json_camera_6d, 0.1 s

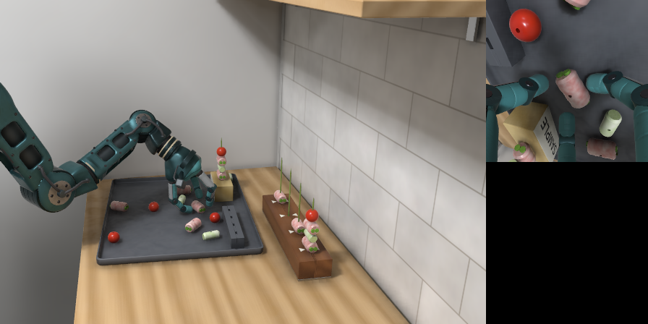R -113 100 1321, 31 80 52, -86 0 51, 45, tips 0 -30 152, 27 16 152, -27 16 152. Base. Camera 587, 1 -94 -35
{"arm": {"position": [-0.113, 0.100, 1.321], "rotation": [-0.406, 0.599, -0.690, -0.861, 0.002, 0.509], "gripper": 0.045, "thumb": [0.000, -0.030, 0.152], "index": [0.027, 0.016, 0.152], "middle": [-0.027, 0.016, 0.152]}, "base": [0.000, 0.000, 0.000]}

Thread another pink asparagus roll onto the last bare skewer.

{"arm": {"position": [-0.113, 0.103, 1.322], "rotation": [-0.408, 0.594, -0.693, -0.862, -0.001, 0.506], "gripper": 0.025, "thumb": [0.000, -0.018, 0.152], "index": [0.017, 0.010, 0.152], "middle": [-0.017, 0.010, 0.152]}, "base": [0.000, 0.000, 0.000]}
